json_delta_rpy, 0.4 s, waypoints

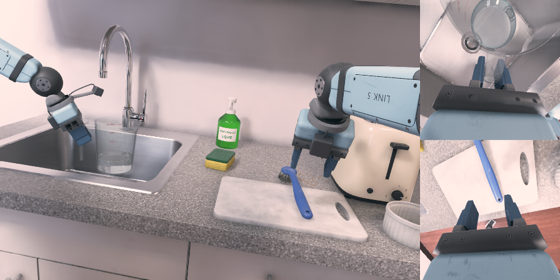R 724 60 1037, 27 31 -91, 61 -79 -8, 53. L 434 594 956, 48 -12 -87, -25 -97 0, 22. Camera 207 -271 1234, 59 76 -29, 80 -59 10

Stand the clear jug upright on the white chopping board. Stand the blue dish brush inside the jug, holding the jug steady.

{"right": {"position": {"x": 16.0, "y": 3.8, "z": -61.7}, "rotation": {"roll": -0.5, "pitch": -6.5, "yaw": 7.7}, "grip": 0.49}, "left": {"position": {"x": -0.2, "y": -0.2, "z": 1.6}, "rotation": {"roll": -0.2, "pitch": -0.7, "yaw": 0.0}, "grip": 0.00}}
